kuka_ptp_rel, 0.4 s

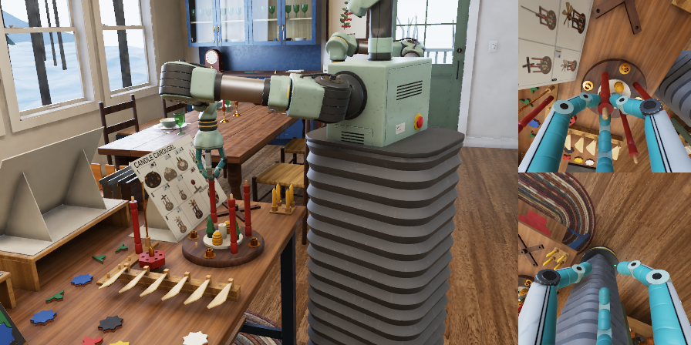R joints 114 69 -99 120 -117 120 -15, 389 -351 356, 0 0 -100, -90 -43 0, 44, tips 0 -30 146, 26 15 147, -26 15 147. L joints 104 46 -117 110 -111 84 -71, 469 246 221, 1 0 -100, -29 -96 0, 16, tips 0 17 145, 13 -7 146, -14 -7 146. Torso joints 486. Base. Camera -618 1187 672, 65 -70 -30, -74 -67 -3

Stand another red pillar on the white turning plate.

R: PTP_REL {A1 -0.02, A2 -0.03, A3 -0.01, A4 -0.05, A5 0.00, A6 -0.02, A7 -0.02}
R: GRIP(44.0)
L: PTP_REL {A1 -0.09, A2 -0.02, A3 0.00, A4 -0.03, A5 -0.04, A6 -0.05, A7 0.04}
L: GRIP(1.3)
L: SET_middle({middle_x 0.9, middle_y -0.4, middle_z -0.6})
